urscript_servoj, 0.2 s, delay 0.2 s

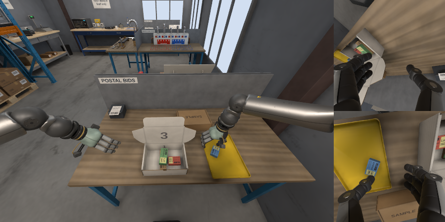R joints 93 52 -108 103 -68 0 55, 524 -270 140, 5 10 -99, 8 99 10, 68, tips 0 -44 145, 23 42 147, 0 42 146, -23 42 146. L joints 83 78 -89 120 -56 4 3, 494 281 216, 28 -42 -86, 64 75 -16, 79, tips 0 49 145, 23 -48 146, 0 -48 146, -23 -48 147. Torso joints 808. Base. Camera 139 -1 742, 75 -2 -66, -3 -100 0
servoj([1.6212, 0.9054, -1.8777, 1.7903, -1.1907, -0.0077, 0.9528]) # right
rq_move(117) # right
set_thumb([0.000, -0.044, 0.145]) # right
set_index([0.023, 0.042, 0.147]) # right
set_middle([0.000, 0.042, 0.146]) # right
set_ring([-0.023, 0.042, 0.146]) # right
servoj([1.4491, 1.3677, -1.5565, 2.0903, -0.9793, 0.0676, 0.0580]) # left
rq_move(95) # left
set_thumb([0.000, 0.049, 0.145]) # left
set_index([0.023, -0.048, 0.146]) # left
set_middle([0.000, -0.048, 0.146]) # left
set_ring([-0.023, -0.048, 0.147]) # left
set_torso([0.808])
set_base([0.000, 0.000, 0.0000])

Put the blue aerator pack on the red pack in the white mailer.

servoj([1.5656, 0.8634, -1.9005, 1.5688, -1.2198, 0.0011, 1.1997]) # right
rq_move(116) # right
set_ring([-0.023, 0.042, 0.147]) # right
rq_move(94) # left
set_middle([0.000, -0.047, 0.146]) # left
set_base([0.000, 0.000, -0.0002])
